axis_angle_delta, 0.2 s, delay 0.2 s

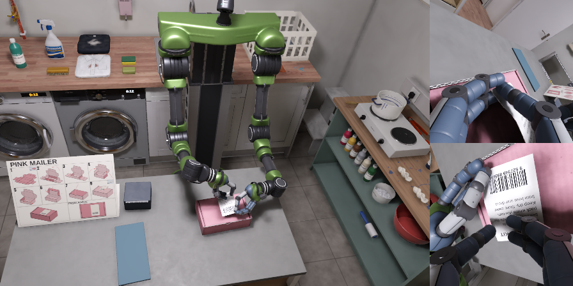R 552 -30 135, 7 48 -88, -13 -87 -48, 13, tips 0 -16 146, 12 14 147, -12 15 146. L 624 1 106, 52 -79 -31, -46 -57 68, 0, tips 0 2 144, 12 -5 146, -12 -5 146. Base. Camera 1407 -377 1354, -68 20 -70, 19 98 9

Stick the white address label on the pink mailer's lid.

right position: 0.0 -0.1 -4.3; rotation: 0.80 -0.60 0.02 1.2; gripper: 1.3; thumb: 0.0 0.0 0.0; index: 0.0 0.0 0.0; middle: 0.0 0.0 0.1
left position: 0.0 0.0 0.0; gripper: 0.0; thumb: 0.0 -0.8 -0.4; index: 0.0 0.6 -0.3; middle: 0.0 0.6 -0.3
base: 0.0 0.0 0.0
